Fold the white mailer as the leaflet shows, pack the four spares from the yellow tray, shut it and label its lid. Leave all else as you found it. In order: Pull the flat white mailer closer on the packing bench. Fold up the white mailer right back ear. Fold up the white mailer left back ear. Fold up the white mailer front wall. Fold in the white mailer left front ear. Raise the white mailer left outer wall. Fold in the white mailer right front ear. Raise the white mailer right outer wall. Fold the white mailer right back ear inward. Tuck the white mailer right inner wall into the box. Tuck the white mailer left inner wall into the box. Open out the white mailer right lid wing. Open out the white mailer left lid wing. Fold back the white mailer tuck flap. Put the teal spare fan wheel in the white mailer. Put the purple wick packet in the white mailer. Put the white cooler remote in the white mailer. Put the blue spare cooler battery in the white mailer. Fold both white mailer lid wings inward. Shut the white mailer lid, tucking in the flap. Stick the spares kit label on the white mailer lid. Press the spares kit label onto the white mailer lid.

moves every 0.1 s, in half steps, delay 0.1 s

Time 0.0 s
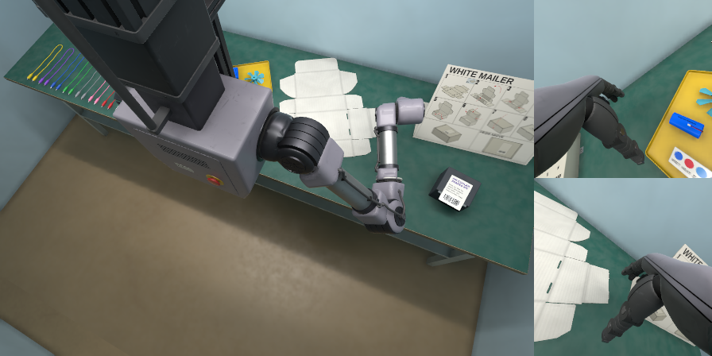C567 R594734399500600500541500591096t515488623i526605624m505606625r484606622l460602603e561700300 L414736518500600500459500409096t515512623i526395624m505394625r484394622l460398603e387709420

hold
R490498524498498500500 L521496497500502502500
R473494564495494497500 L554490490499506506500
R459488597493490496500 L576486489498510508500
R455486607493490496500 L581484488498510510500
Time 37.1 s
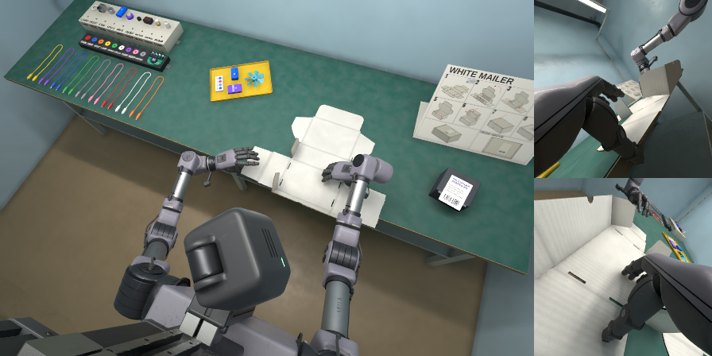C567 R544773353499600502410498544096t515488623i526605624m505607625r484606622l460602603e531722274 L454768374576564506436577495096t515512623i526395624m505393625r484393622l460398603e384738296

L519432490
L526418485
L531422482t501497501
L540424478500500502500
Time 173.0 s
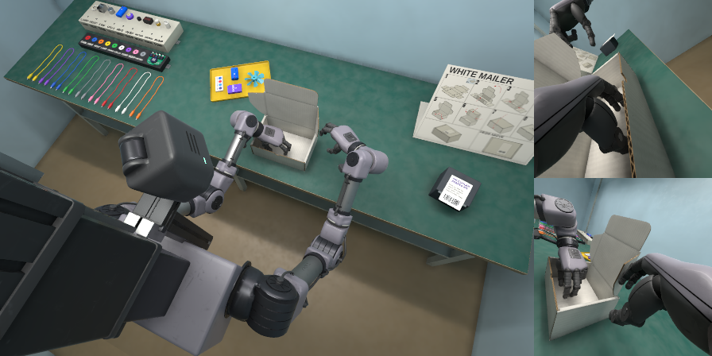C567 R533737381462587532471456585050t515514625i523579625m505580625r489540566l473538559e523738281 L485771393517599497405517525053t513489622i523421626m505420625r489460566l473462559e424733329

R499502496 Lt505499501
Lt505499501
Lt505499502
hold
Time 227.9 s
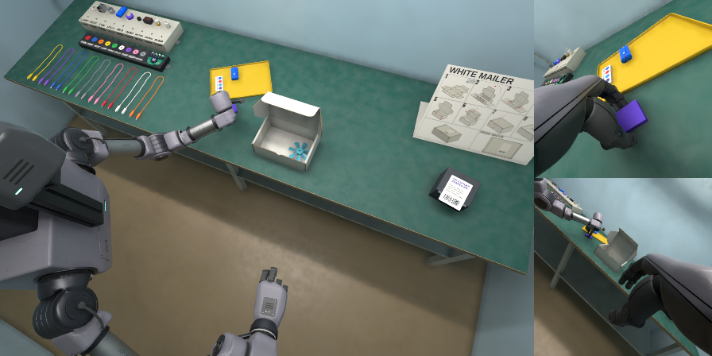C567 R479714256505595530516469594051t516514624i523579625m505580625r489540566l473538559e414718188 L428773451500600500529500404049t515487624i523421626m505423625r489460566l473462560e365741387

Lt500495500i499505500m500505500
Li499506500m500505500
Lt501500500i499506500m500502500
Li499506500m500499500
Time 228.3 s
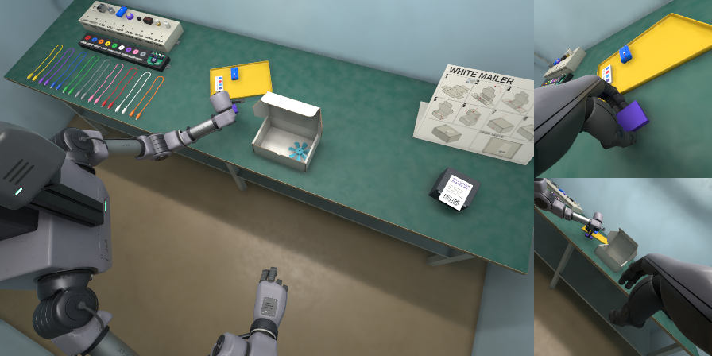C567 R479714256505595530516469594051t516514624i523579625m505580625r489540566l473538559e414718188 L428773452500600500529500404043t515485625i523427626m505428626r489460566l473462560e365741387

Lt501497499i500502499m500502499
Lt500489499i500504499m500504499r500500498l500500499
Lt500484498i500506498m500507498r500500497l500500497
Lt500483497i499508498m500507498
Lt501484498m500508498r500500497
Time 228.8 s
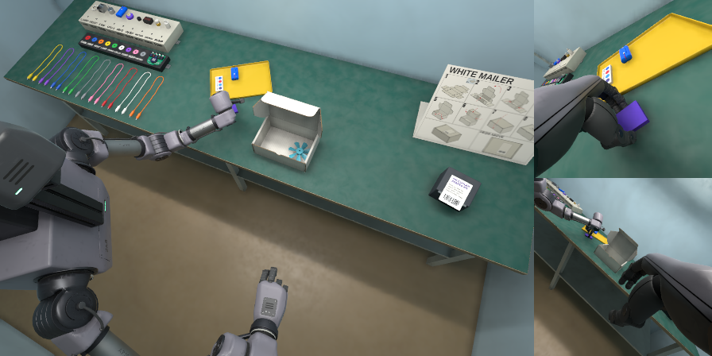C567 R479714256505595530516469594051t516514624i523579625m505580625r489540566l473538559e414718188 L428773451500600500529500404040t515484624i523428625m505429625r489460564l473462558e365741387

Lr500500497l500500498
Ll500500498
Lr500500497l500500498
Ll500500498
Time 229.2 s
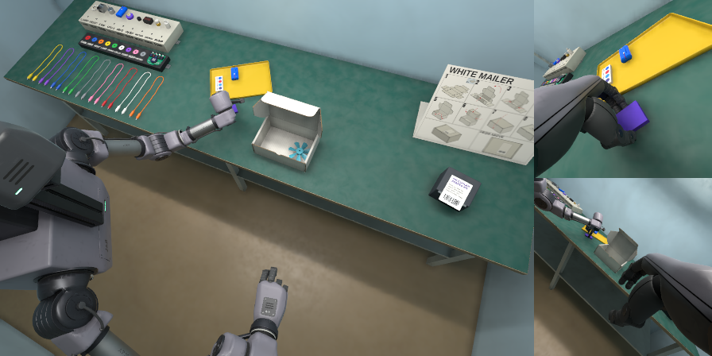C567 R479714256505595530516469594051t516514624i523579625m505580625r489540566l473538559e414718188 L428773451500600500529500404040t515483624i523428625m505429625r489460561l473462555e365741387

Lr500499497l500499498
hold
Lr500499498l500499498
L498486500
L498462500
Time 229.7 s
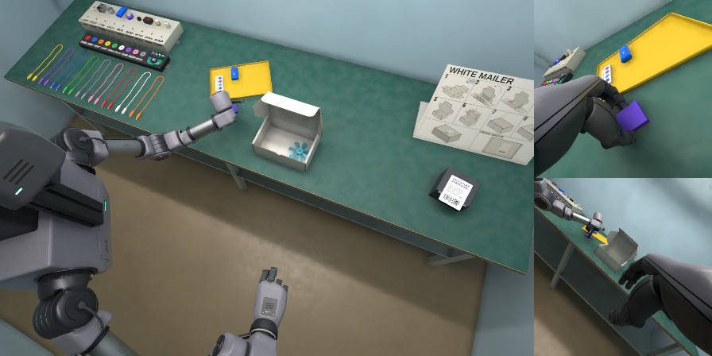C567 R479714256505595530516469594051t516514624i523579625m505580625r489540566l473538559e414718188 L428773451500600500529500404040t515483624i523428625m505429625r488459557l473461553e365741387

L500430500504502501500r500499499l500499499
L502406500508502502500
L502394498512500503500
L500392498511498505500
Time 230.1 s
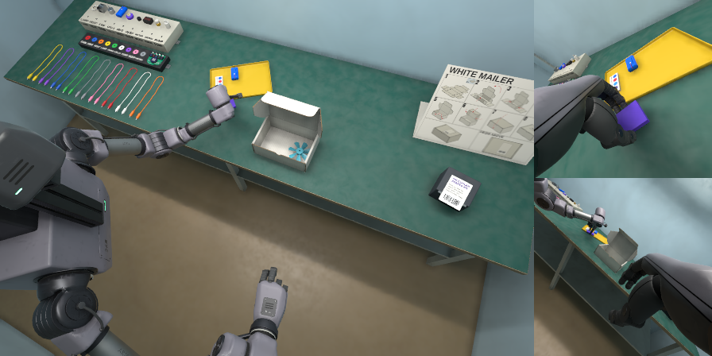C567 R479714256505595530516469594051t516514624i523579625m505580625r489540566l473538559e414718188 L428760451500600503528503404040t515483624i523428625m505429625r488458556l472460551e367740389

L500424498507500504500
L500466500
hold
hold
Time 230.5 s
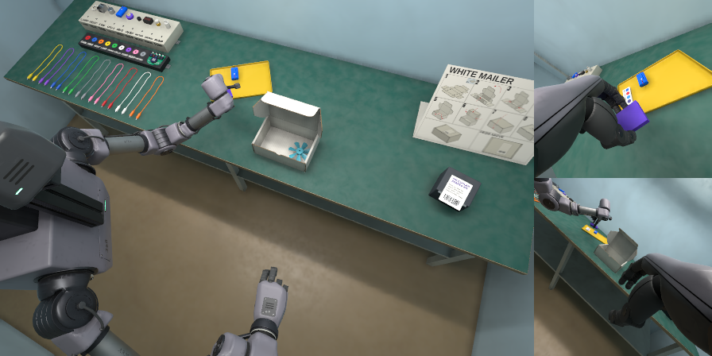C567 R479714256505595530516469594051t516514624i523579625m505580625r489540566l473538559e414718188 L428745451498600508528509404040t515483624i523428625m505429625r488458556l472460551e371737391

hold
hold
L504500481500516498500
L509498461502530498500
L509498451502538498500
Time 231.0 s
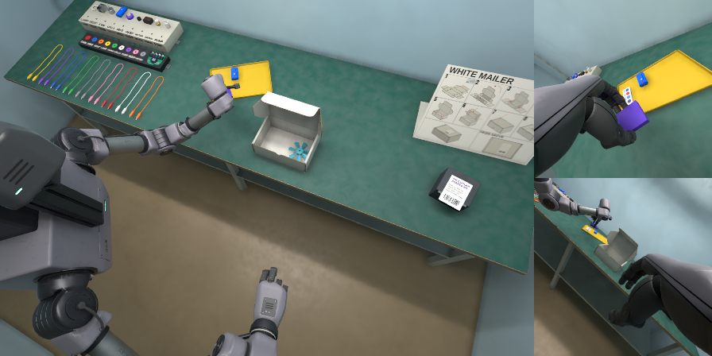C567 R479714256505595530516469594051t516514624i523579625m505580625r489540566l473538559e414718188 L428744450498600508524509403040t515483624i523428625m505429625r488458556l472460551e370737390

L507498452502538498500
L508498455502540498500
L508498455502540498500t500485497i500507499r500499500
L509496453502540498500
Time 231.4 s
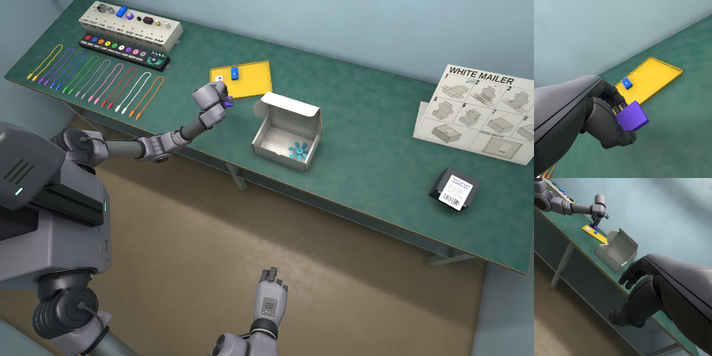C567 R479714256505595530516469594051t516514624i523579625m505580625r489540566l473538559e414718188 L430744440502599511497511401040t515483624i523428625m505429625r488458556l472460551e365743385

L509496453502538498500
L509498453500538498500
L508498455500538498500
L508496455503538497500
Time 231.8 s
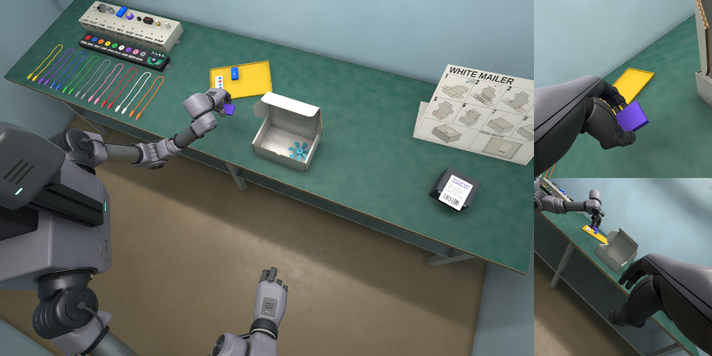C567 R479714256505595530516469594051t516514624i523579625m505580625r489540566l473538559e414718188 L432743430506599511469513406040t514483624i523428625m505429625r488457556l472460551e360747380

L510496455503538497500
L508498455500538498500
L508498455500540498500
L508498455502538498500
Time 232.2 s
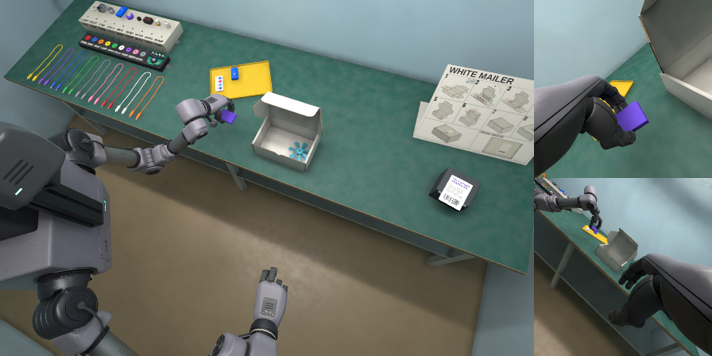C567 R479714255505595530516469594051t516514624i523579625m505580625r489540566l473538559e414718188 L435742421511599511444515418040t514483624i523428625m505429625r488457556l472460551e355749376

L509496453502538498500
L511496453502538498500
L510496455500538498500
L510498457500538498500
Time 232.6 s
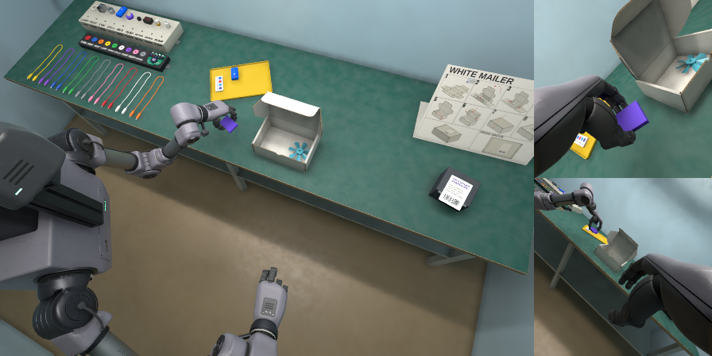C567 R479714255505595530516469594051t516514624i523579625m505580625r489540566l473538559e414718188 L437742411514599510424517438040t514483624i523428625m505429625r488457556l472460551e352751372

L508498455502540498500t502485498
L508496455502540498500
L514496458500536498500
L523500464500532498500
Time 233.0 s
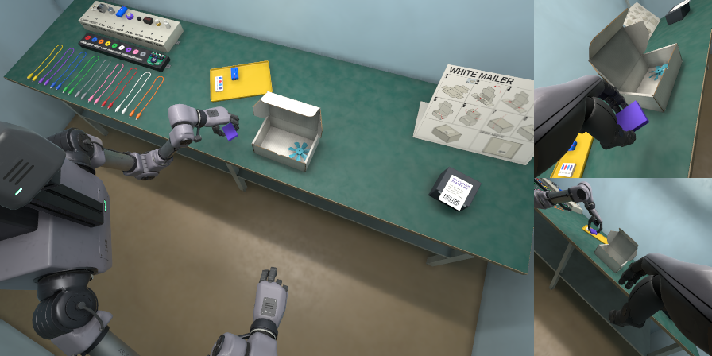C567 R479714255505595530516469594051t516514624i523579625m505580625r489540566l473538559e414718188 L439741401518598507410519462040t514483624i523428625m505429625r488457556l472460551e350751371

L534502469500528498500
L548506478500522500500
L563510486500516502500
L579512498499510504500
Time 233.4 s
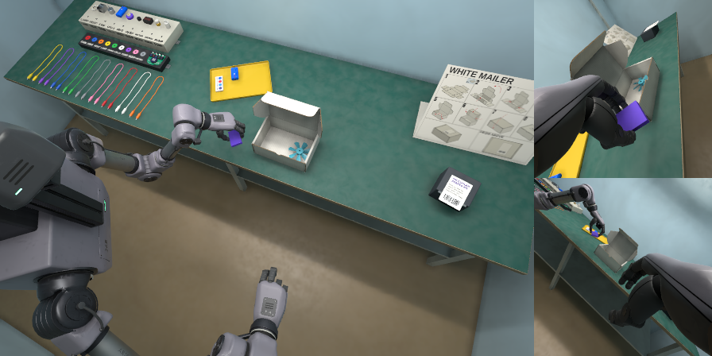C567 R479714256505595530516469594051t516514624i523579625m505580625r489540566l473538559e414718188 L445742395519598504404520481040t514483624i523428625m505429625r488457556l472460551e355751369

L589514504499504504500
L598516512499498504500
L601522515501496504500
L595532516501494506500
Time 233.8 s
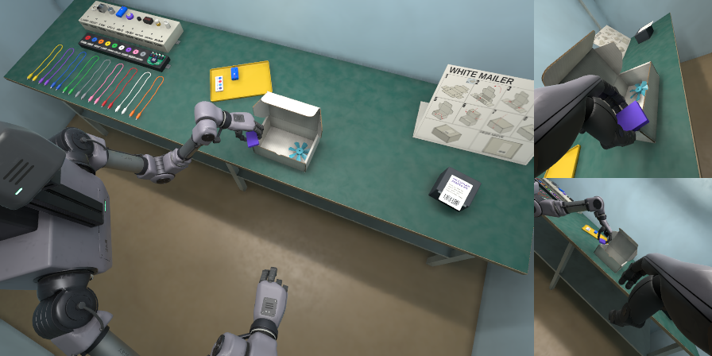C567 R479714256505595530516469594051t516514624i523579625m505580625r489540566l473538559e414718188 L464745395516599502402516485040t514483624i523428625m505429625r488457556l472460551e372747365

L581546514500494510500
L551568512499496514500
L526586510498498516500
L509588506497498514500
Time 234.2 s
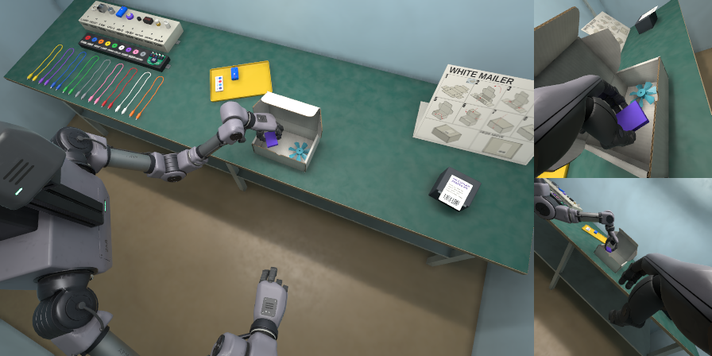C567 R479714256505595530516469594051t516514624i523579625m505580625r489540566l473538559e414718188 L480754398508600501402508482040t514483624i523428625m505429625r488457556l472460551e385740363

L503574505498498510500
L501554504501500506500
L500538502
L500520500500500500500
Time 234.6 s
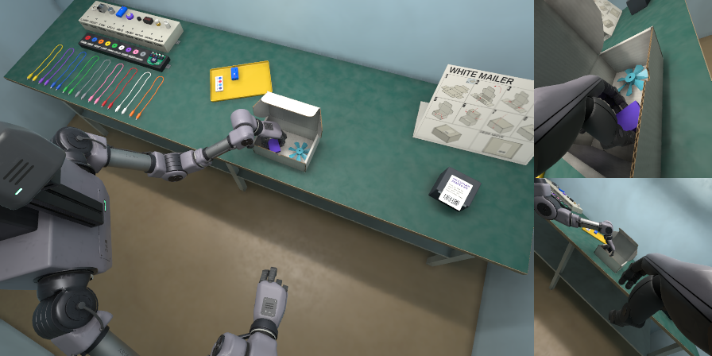C567 R479714256505595530516469594051t516514624i523579625m505580625r489540566l473538559e414718188 L481770399500600500402500482040t514483624i523428625m505429625r488457556l472460551e386739363

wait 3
Lt501492499i500503500m500504499
Lt500501500i500501500m500501500
Li500499500m500499500
hold
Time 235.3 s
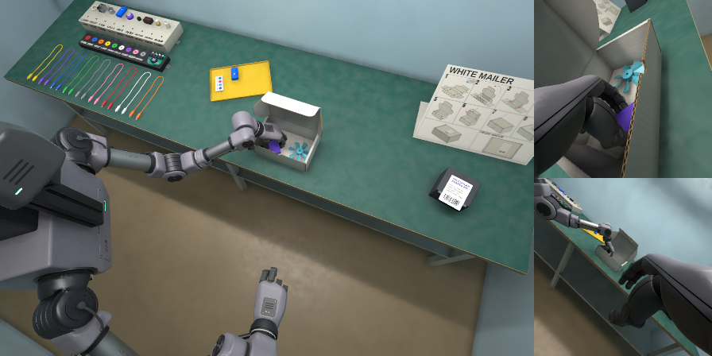C567 R479714256505595530516469594051t516514624i523579625m505580625r489540566l473538559e414718188 L481772399500600500402500482041t514484624i523428626m505429625r488457556l472460551e385740363

Lt500499500i500498500m500499500
Lt500501500i500498500m500498500
Lt500504500i501494500m500494500
Lt501508500i501488500m500488500r500502504l500501504
Lt501509500i502484500m500486500r500503506l501502505
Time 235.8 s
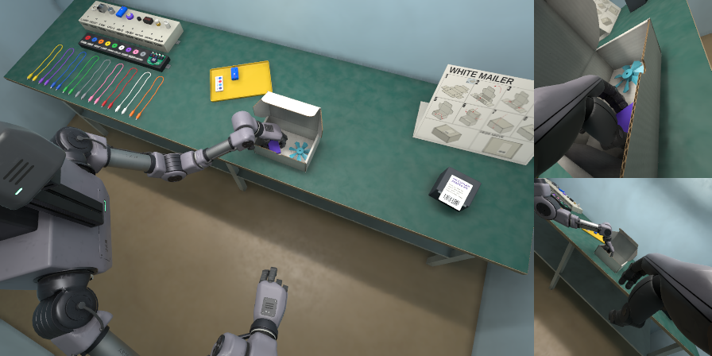C567 R479714256505595530516469594051t516514624i523579625m505580625r489540566l473538559e414718188 L481772399500600500402500482049t514488624i523424625m505424625r488457556l472460551e385740363

Lt501509500i502483499m500484499r500503507l501502506
Lt500510500i501489500m500483499r500501506l500501504
Lt500510500i501493500m500485499l500500503
Lt500511499i501494500m500491500
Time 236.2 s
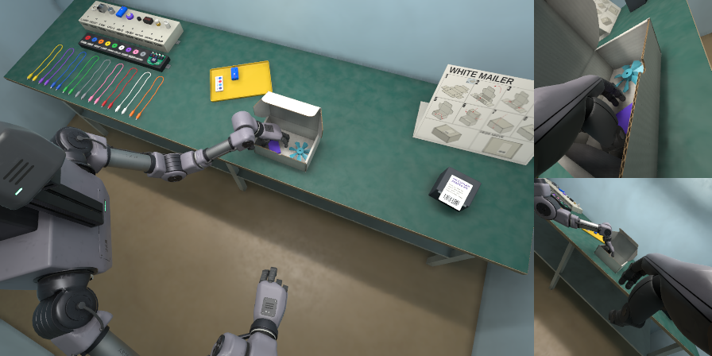C567 R479714256505595530516469594051t516514624i523579625m505580625r489540566l473538559e414718188 L481772399500600500402500482081t515500624i525405625m505404625r489460564l473462558e385740363

Lt500510499i501493500m500494501r500500501
Lt500507499m500495501
Li500495499
hold
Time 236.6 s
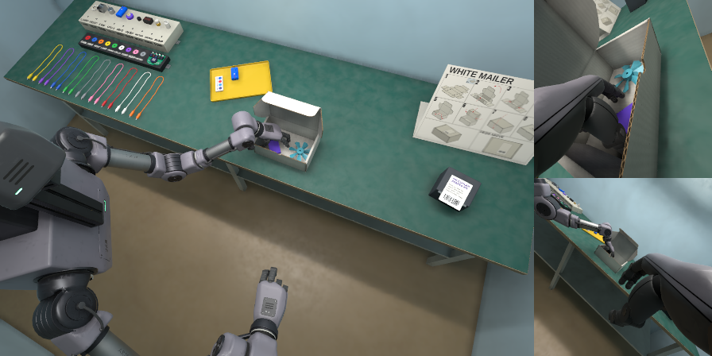C567 R479714256505595530516469594051t516514624i523579625m505580625r489540566l473538559e414718188 L481772399500600500402500482096t515512623i526397625m505395625r489460566l473462559e385740363

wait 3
L498476500501500496500
L497432497503500488500
L491400494504500484500
L485396493502500484500
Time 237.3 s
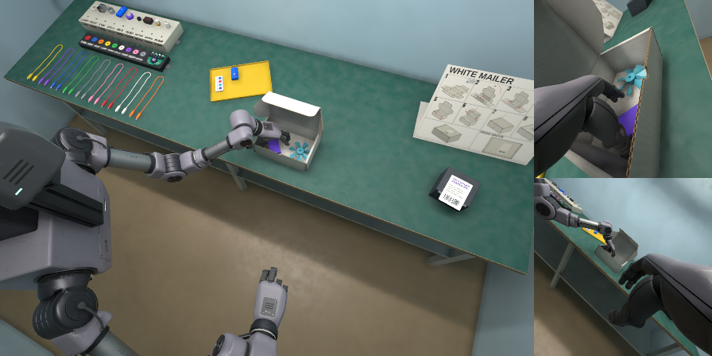C567 R479714256505595530516469594051t516514624i523579625m505580625r489540566l473538559e414718188 L481766399504600501402504482096t515512623i526396625m505394625r489460566l473462559e385740363

L467414490501502486500
L439436490503504488500
L413460486502504492500
L399474485499504494500
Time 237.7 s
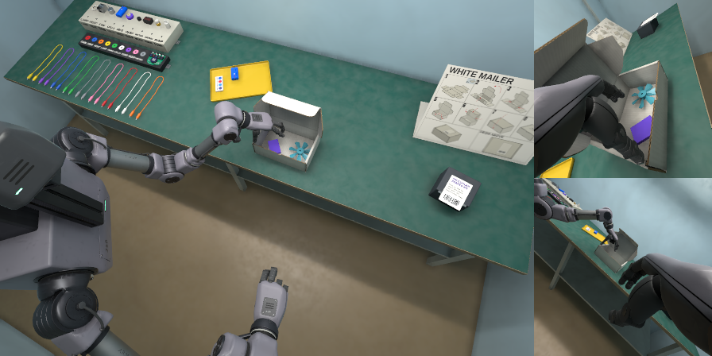C567 R480714256505595530516469594051t516514624i523579625m505580625r489540566l473538559e414718188 L474748397515599503403515483096t515512623i526396625m505394625r489460566l473462559e380743363

L396482488499504496500
L398486497500500498500
L409488510500494498500
L417490522500490498500
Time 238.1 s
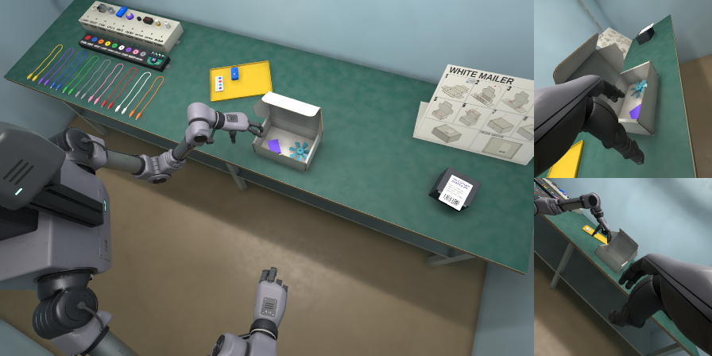C567 R479714256505595530516469594051t516514624i523579625m505580625r489540566l473538559e414718188 L453743395519598503403519485096t515512623i526396625m505394625r489460566l473462559e362750367

L427494539498484498500
L438498554500476498500
L452502567500470500500
L460504577500464500500
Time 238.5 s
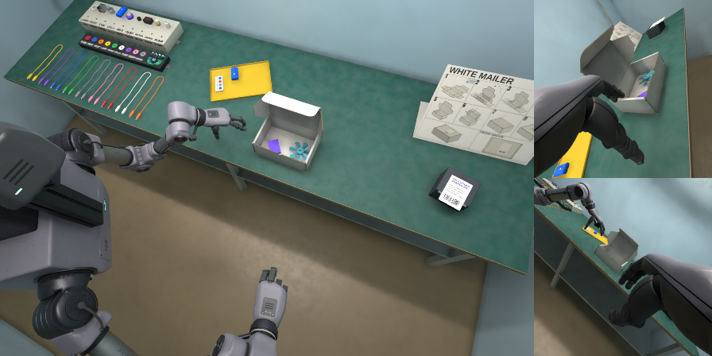C567 R479714256505595531516469594051t516514624i523579625m505580625r489540566l473538559e414718188 L438741402520598506406521474096t515512623i526396625m505394625r489460566l473462559e342749381

L464504586500462500500
L465504588502460498500
L466504587502460498500
L466506587500460500500
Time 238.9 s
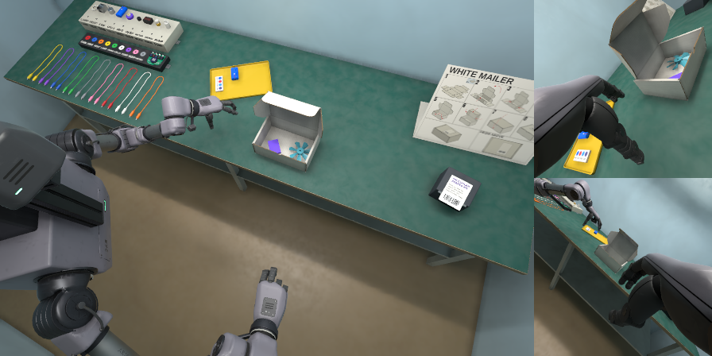C567 R479714256505595531516469594051t516514624i523579625m505580625r489540566l473538559e414718188 L430742419518598512416522450096t515512623i526396625m505394625r489460566l473462559e328739399

L465506588500462500500
L465506588502460498500
L463506588502460498500
L464506584500460500500
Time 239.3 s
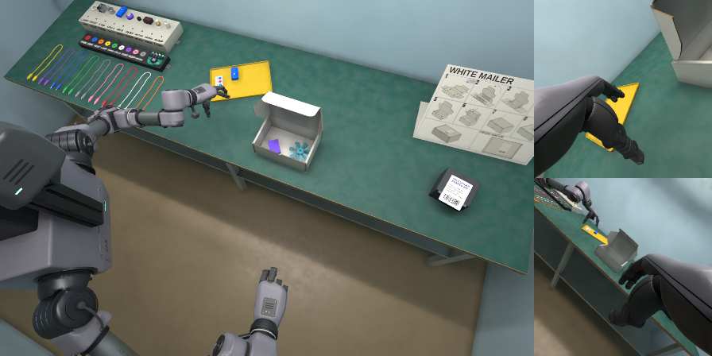C567 R479714256505595531516469594051t516514624i523579625m505580625r489540566l473538559e414718188 L422743438515597517434522428096t515512623i526396625m505394625r489460566l473462559e319723413

L466504587500460500500
L465504588502460500500
L465504588502462500500
L466504587502462500500
